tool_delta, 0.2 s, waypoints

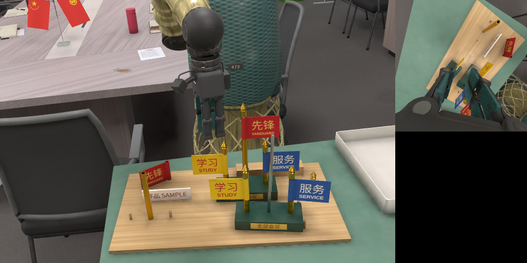R -7 468 869, 0 100 0, -26 0 96, 30. Base. Camera 765, -4 48 88, 100 8 0

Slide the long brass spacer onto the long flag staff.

R548518515499500498500 B500500500
